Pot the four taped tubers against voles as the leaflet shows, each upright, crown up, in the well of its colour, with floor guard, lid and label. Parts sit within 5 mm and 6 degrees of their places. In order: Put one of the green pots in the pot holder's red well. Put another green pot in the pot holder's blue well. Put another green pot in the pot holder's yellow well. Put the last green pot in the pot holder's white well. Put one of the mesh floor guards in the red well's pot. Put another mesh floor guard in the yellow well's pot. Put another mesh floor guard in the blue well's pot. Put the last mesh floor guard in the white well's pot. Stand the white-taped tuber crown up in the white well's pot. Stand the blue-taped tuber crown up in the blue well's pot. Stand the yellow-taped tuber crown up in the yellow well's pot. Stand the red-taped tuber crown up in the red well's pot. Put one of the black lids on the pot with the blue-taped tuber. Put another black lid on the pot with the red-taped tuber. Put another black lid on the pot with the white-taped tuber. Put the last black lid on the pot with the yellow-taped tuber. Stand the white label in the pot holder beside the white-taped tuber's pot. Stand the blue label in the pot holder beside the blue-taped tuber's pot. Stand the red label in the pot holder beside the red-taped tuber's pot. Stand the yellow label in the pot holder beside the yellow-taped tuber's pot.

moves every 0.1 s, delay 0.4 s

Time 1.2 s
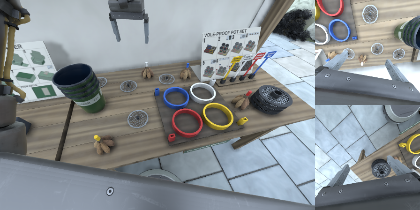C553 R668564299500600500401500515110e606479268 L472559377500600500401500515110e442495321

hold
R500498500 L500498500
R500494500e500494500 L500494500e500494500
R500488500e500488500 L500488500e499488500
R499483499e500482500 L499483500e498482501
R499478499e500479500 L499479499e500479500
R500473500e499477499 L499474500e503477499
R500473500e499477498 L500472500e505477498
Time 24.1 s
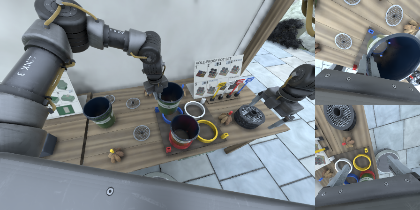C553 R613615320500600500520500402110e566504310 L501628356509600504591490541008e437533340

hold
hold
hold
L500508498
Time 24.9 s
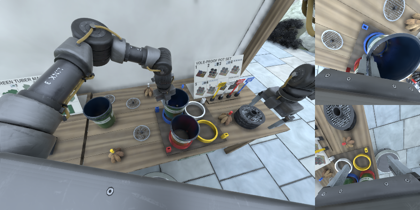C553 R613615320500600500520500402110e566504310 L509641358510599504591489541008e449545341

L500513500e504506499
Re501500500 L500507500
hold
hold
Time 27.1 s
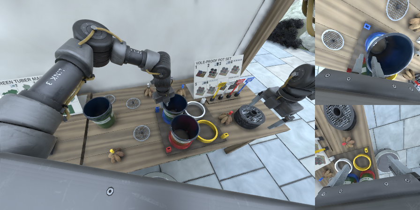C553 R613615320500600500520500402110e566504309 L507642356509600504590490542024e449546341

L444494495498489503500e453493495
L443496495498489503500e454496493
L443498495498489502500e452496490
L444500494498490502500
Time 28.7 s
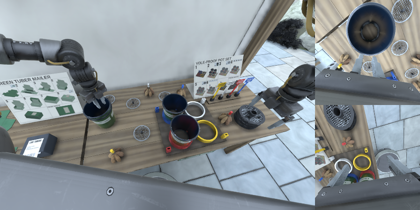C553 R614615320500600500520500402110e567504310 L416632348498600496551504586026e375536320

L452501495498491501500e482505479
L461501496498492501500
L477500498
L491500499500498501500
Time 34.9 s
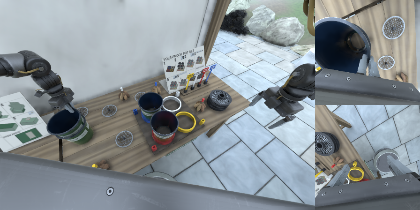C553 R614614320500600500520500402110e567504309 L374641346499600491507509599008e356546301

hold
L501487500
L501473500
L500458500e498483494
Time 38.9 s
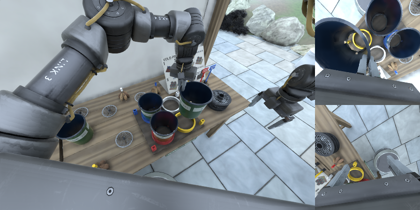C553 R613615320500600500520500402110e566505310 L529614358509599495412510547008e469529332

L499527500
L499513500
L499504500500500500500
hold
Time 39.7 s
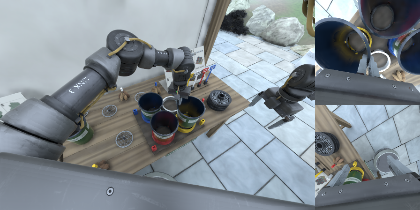C553 R614615320500600500520500402110e567504310 L529641359509599495413510547008e472550334

L499520501
L500517500
L500513499
L500507499
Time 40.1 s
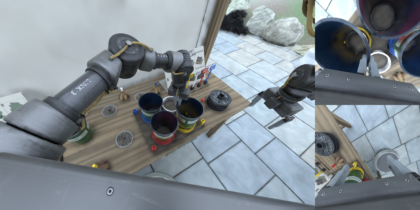C553 R614615320500600500520500402110e567504310 L529646359509599495413510547008e472552334

hold
hold
L500500500
hold
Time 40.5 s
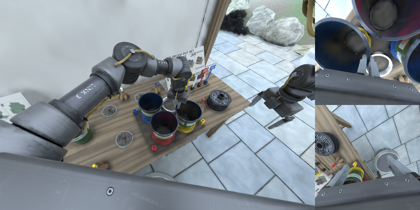C553 R614615320500600500520500402110e567504309 L529652359509599495413510547008e473557334

hold
hold
hold
hold
hold
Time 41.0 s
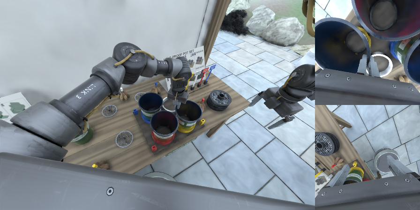C553 R614615320500600500520500402110e567504309 L529652359509599495413510547008e473558334

hold
L500500500500500500516
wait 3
L500497500
L500487500
L498476499
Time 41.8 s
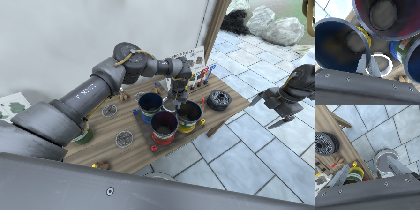C553 R614615320500600500520500402110e567504310 L529652359509599495413510547019e473558334

L491466497
L480462495500499501505
L466467492501498502500
L455476489501497502500e452477512
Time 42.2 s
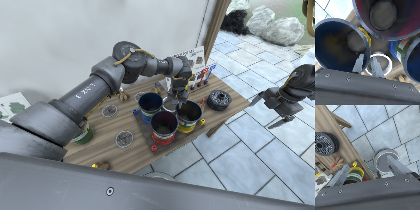C553 R614615320500600500520500402110e567504309 L529650359509599495413510547024e473556334

L448484487500497502500e448480510
L447489486500496502497
L446492486500496502500
L447495486500497502500
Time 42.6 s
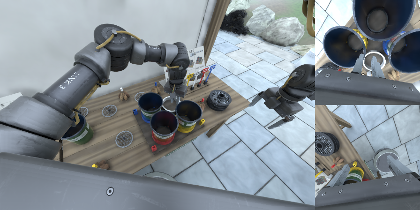C553 R614615320500600500520500402110e567504310 L521636357508600496412509546024e462546338

L446497486500497503500
L446498486500496503500e454493496
L446499486500496503500e453494494
L445500486500497502500e452496491
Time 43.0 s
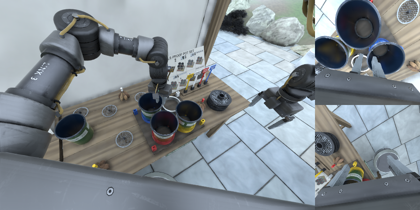C553 R614615320500600500520500402110e567504309 L499631351506600498409506542026e440539341

L445500486501497502500
L446500486501497503500
L446500485500496503500
L447500486500496503500
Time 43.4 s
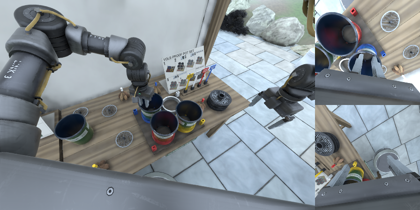C553 R614615320500600500520500402110e567504309 L476629346502600499407502537026e419537340

L447500486500497502500e454498477
L446500486500497503500e458492475
L446501486500497503500e459491472
L446502486501496503500e458498469
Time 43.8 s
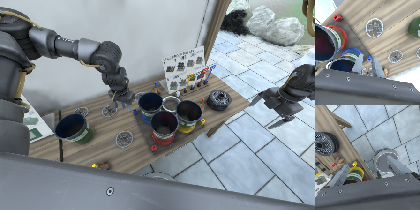C553 R614615320500600500520500402110e567504309 L453629340499600501405499532026e399537334

L447504486501496502500e456506465
L447506486500497502500
L447509487500497503500
L449514487500497503500
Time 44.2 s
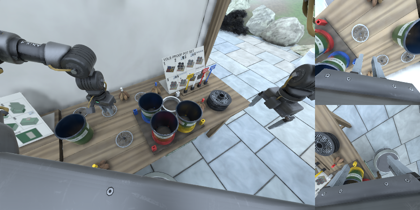C553 R614615320500600500520500402110e567504309 L430630334496600501404496528026e380535323

L454521488501497503500
L462526489501497502500
L476526493
L490522498500499501500
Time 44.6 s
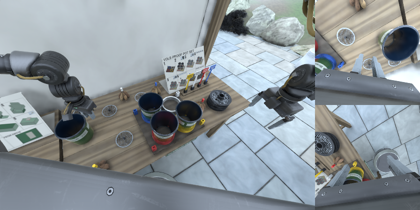C553 R614615320500600500520500402110e567504310 L408632328493600502403493523026e362539307

L498513500
hold
hold
hold
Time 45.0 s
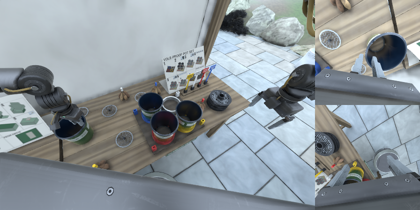C553 R614615320500600500520500402110e567504310 L392642324491600502402490519026e352547295

hold
L500501500
L500507500
L500514500
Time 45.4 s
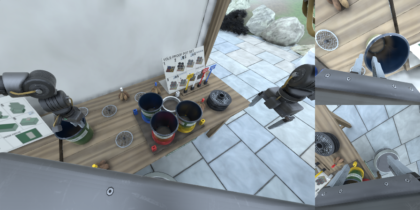C553 R614615320500600500520500402110e567504309 L391646324490599502402490519026e352549295

L501519500
L500519500e501513504
L500515500
L500511500
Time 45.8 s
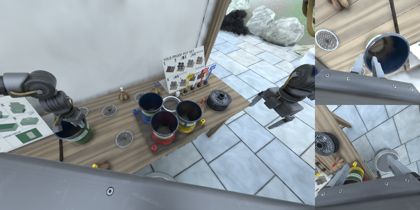C553 R614615320500600500520500402110e567504310 L391647324490599502402490519026e352549296

L501505500
hold
L500500499
L500500500500500500474
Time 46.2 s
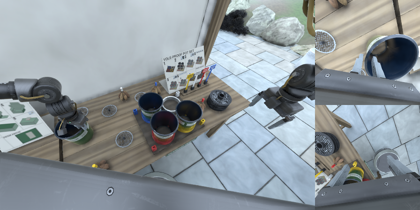C553 R614615320500600500520500402110e567504309 L391654324490599502402490519026e353553298

hold
L500500500
hold
hold
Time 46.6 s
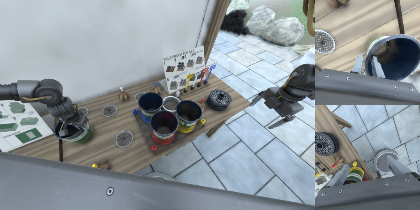C553 R614615320500600500520500402110e567504309 L391656324490599502402490519026e353554298

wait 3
L501486500
L503472501500501500500
L510459504500505500500
L518453507500508500500
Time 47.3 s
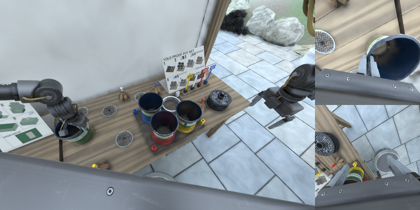C553 R614615320500600500520500402110e567504309 L391656324490599502402490519008e353554298

L528454511499512500500e514473519
L536458514499515501500e525465530
L542464517500518501500e532463534
L545469518500519500500e537461532
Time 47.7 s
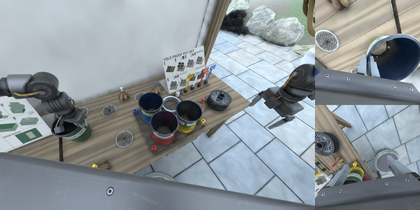C553 R614614320500600500520500402110e567504309 L393645325490600503403490522008e353550297

L547472518500520500500e540464531
L548475519500521500500e542471529
L549479519500521500500e540478526
L550481519500522500500e542482524
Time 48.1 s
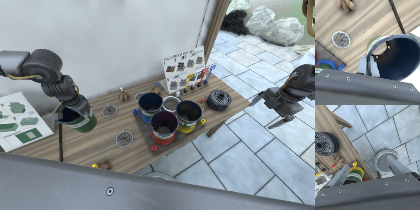C553 R614615320500600500520500402110e567504309 L407628330491599505410490542008e362537307

L551483520500522500500e543484522
L552484520500522499500e544486519
L552485520500522499500e544487516
L552486520500522500500
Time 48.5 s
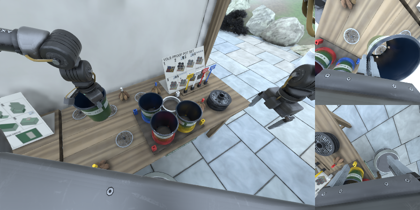C553 R614615320500600500520500402110e567504310 L427617338492599507426489567008e379524320

L553487520500523500500
L553488520501523500500
L552488520501522499500
L551489519500522499500e546493505
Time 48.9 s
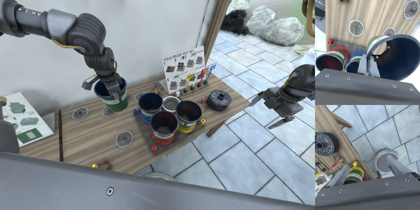C553 R614615320500600500520500402110e567504309 L449610347495600508452490587008e398518328

L552490519500522500500e548493502
L553491520501522500500e550496501
L553493520501523500500e550500499
L553497521501523499500
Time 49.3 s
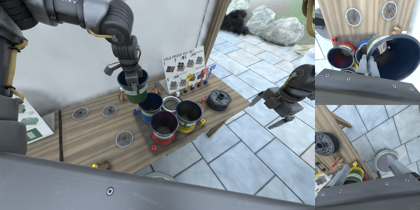C553 R614615320500600500520500402110e567504309 L472605355498600509484490598008e418515333

L552504520501522499500
L548511518501521500500
L535525513501515500500
L520538508501509500500
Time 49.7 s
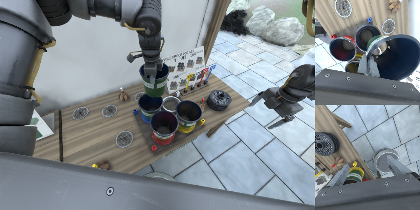C553 R614615320500600500520500402110e567504310 L495601364501600509517491598008e440514333

L507548504
L500555502
L498556501
L499553500
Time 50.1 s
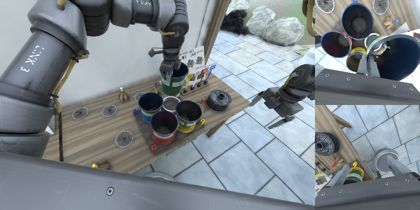C553 R613615320500600500520500402110e566504310 L514606371504600508544491589008e460520332

L500542499
L500528499
L499513499
L499504499
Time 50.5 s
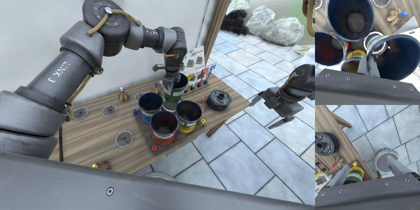C553 R614615320500600500520500402110e567504309 L517628372504600508547490588008e464535335

hold
hold
L500508499
L499516499500500499500
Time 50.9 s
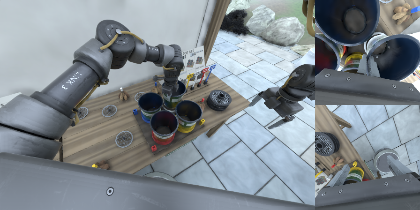C553 R614615320500600500520500402110e567504309 L516641372504600509547490588008e465545336

L499521499
L499520500
L500517499
L500512499
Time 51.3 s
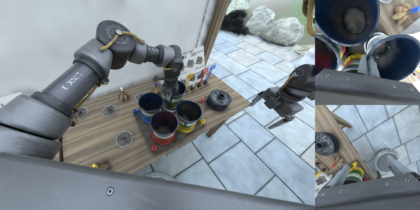C553 R614615320500600500520500402110e567504310 L516642372504600509547490588008e465546337

L500507499
hold
hold
hold
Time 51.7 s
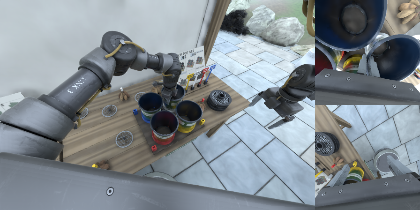C553 R614615320500600500520500402110e567504309 L516651371505599509547490588008e466552337

L500501500500500500516
hold
hold
hold
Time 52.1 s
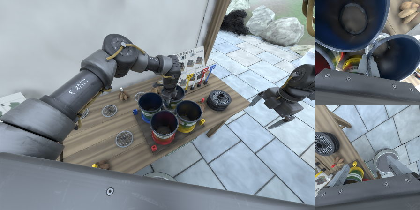C553 R614615320500600500520500402110e567504310 L516652371505599509547490588008e466553337

L499500501
hold
L499493500
L500480499
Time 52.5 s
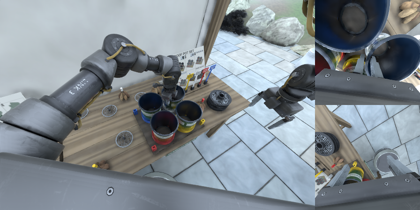C553 R614615320500600500520500402110e567504310 L516653371505599509547490588023e466553337

L497469498500500500504
L491465493
L478470486499501502500
L464482477499501503500
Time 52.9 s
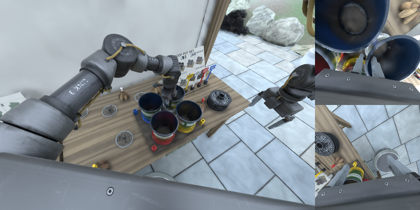C553 R614615320500600500520500402110e567504309 L516652371505599509547490588024e465553337

L455494471499501503500
L451503469500501504500
L451509469499501504500
L452513469499501504500
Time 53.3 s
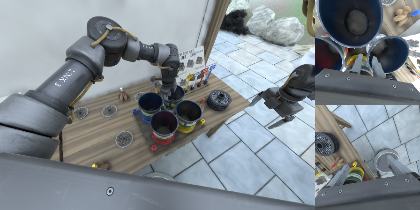C553 R614615320500600500520500402110e567504310 L511639368504600509548490587028e458542338

L453515469499501504500
L454516470499501504500
L454518470499501504500
L454520471499501503500e472509499
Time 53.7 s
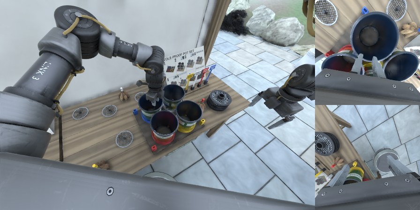C553 R614615320500600500520500402110e567504309 L492639356500600509549492587028e441538341

L455522471500501503500
L457524471500501503500e472525498
L459528472499501504500e470534496
L461533475499501503500
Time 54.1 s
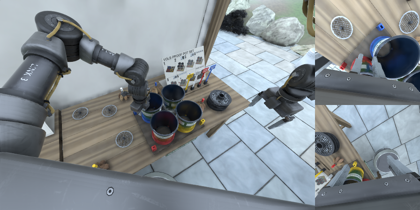C553 R614615320500600500520500402110e567504310 L472645343494599508551496586028e426542341

L466538479500501503500e475543492
L473542483e478547489
L481542488
L491534494500500501500
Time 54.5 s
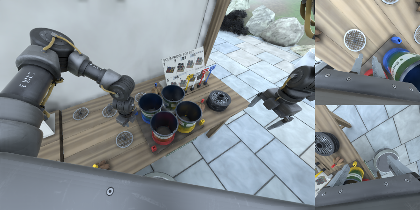C553 R614616320500600500520500402110e567505310 L454657331490599508552498585028e414552340

L497522498e496523494
L500509500
hold
hold
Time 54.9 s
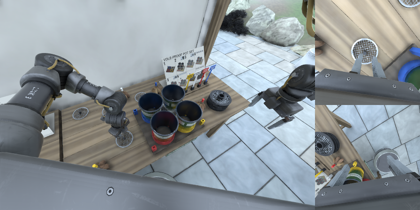C553 R614615320500600500520500402110e567504310 L442673324487599508553500585028e404569336

L501500499
L502505498
L503514496
L503519496
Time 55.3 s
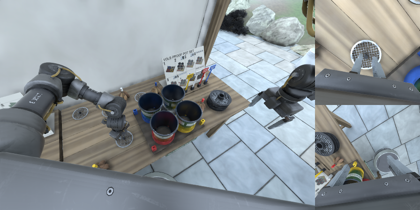C553 R614615320500600500520500402110e567504309 L441679323487599508553500585028e403575335

L501519497
L500513499501500500472
L500507500
hold
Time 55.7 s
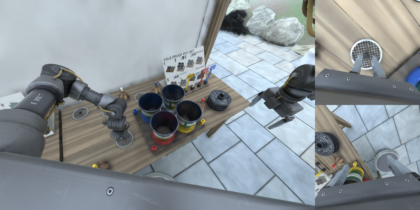C553 R614615320500600500520500402110e567504310 L442682323487599508553500585028e404577334

hold
hold
hold
hold
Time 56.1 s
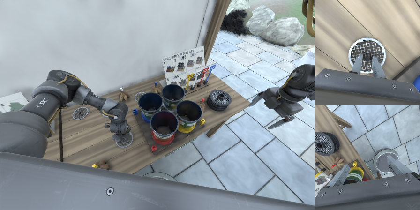C553 R614615320500600500520500402110e567504310 L442688322487599509553500585028e405582333

hold
hold
L500487500
L501473500
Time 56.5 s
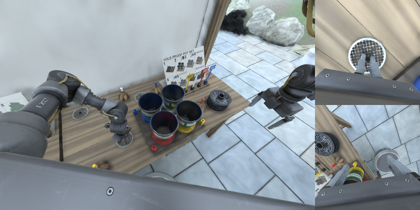C553 R614615320500600500520500402110e567504310 L442688322487599509553500585013e405582333

L503459500e500470509
L506452500e505463511
L511449501499500500500e512458511
L516449502
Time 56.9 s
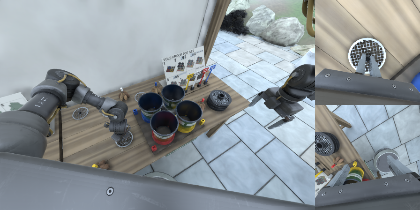C553 R614615320500600500520500402110e567504309 L442684322487599509553499585013e405581333

L523452503e528453511
L530455504e538451509
L536459505e541456506
L542465504e542466503
